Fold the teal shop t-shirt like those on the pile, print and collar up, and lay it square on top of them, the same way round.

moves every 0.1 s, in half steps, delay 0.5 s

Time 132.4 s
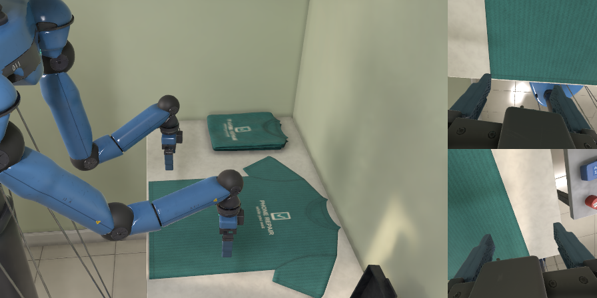C535 R515763502500600500502500400094e442712469 L463763602500600500502500400094e400730560

hold
B500500502
B502500508
B504500517
B505499525
B506499533
B508500541
B510500548
B511499555
B512499561
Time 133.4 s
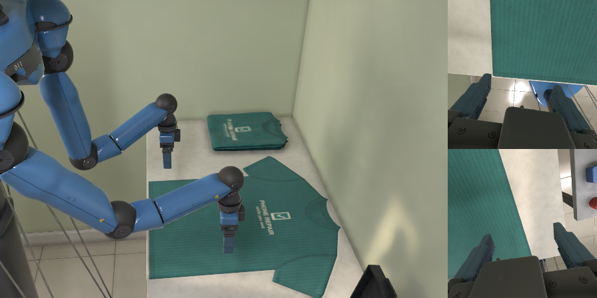C535 R516763509500600500507500400094e445712472 L460763606500600500507500400094e398730562

R500500500 L500500500 B513499566
B514500570
B514500574
B515499578
B516499580
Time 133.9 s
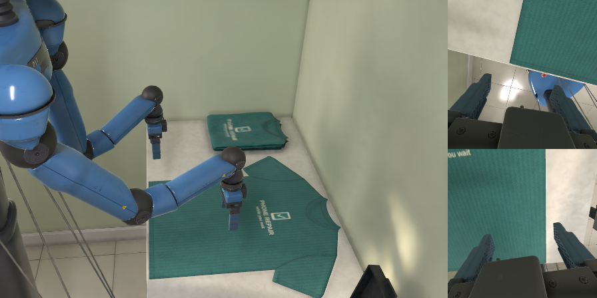C535 R517763536500600500526500403094e455712487 L443763621500600500526500403094e391730566

B516500581
B516500581
B516499580
B516499579
B515499577
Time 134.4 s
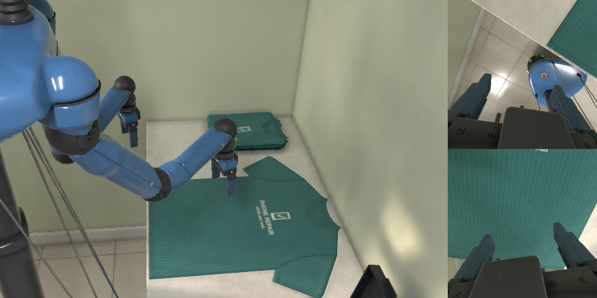C535 R509763577500600500552500415094e463712512 L414763637500600500552500415094e380730569

B514500574
B514500570
B513499565
B512499559
B510500553
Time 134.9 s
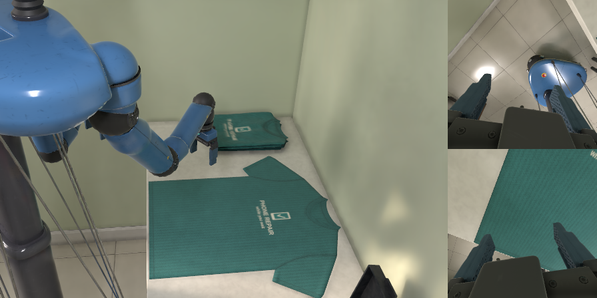C535 R491763612500600500574500432094e464712534 L383763644500600500574500432094e370730569

B509499547
B508499540
B506500532
B504500523
B503499515
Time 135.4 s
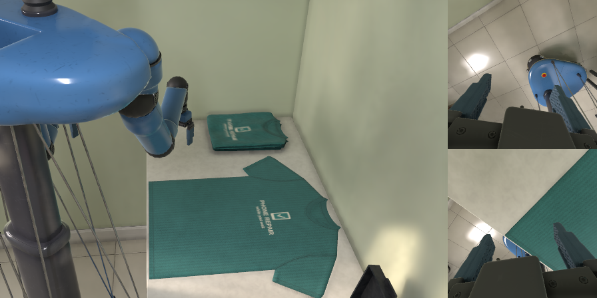C535 R466763639500600500588500453094e460712558 L354763642500600500588500453094e359730567

B502500507
hold
hold
hold
hold
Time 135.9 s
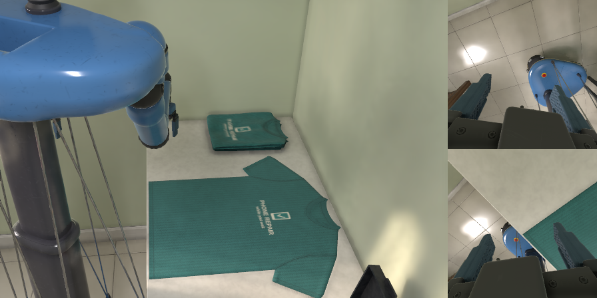C535 R451763650500600500594500465094e454712570 L339764639500600500594500465094e354730564

R500506500e500508500 L500506500e500508500
R500522500e500522500 L500522500e500522500
R500538500e500536500 L500538500e500536498
R500548500e500542500 L500548500e500542498
R500550500e500542500 L500550500e500542498
R500544500e500542500 L500546500e500540498
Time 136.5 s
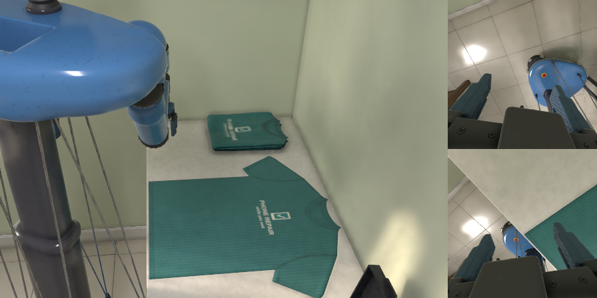C535 R450763650500600500594500465094e454712570 L339763638500600500594500465094e354730564

R500538500e500540500 L500538498e500540500
R500532500e500540500 L500530498e500540502
R500518500e500532500 L500518500e499532504
hold
hold
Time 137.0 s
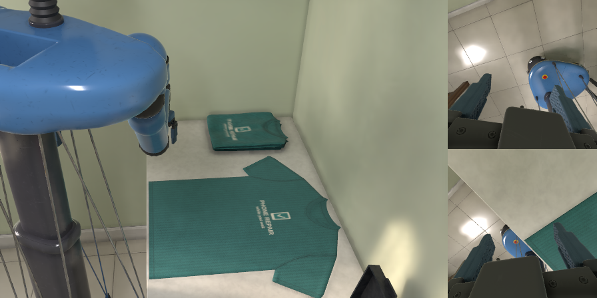C535 R450774650500600500594500465094e454721570 L339774639500600500594500465094e354739564

hold
hold
R502500498
R509496498 L510500502500502500500
R519490498502500498500 L521500506500504500500
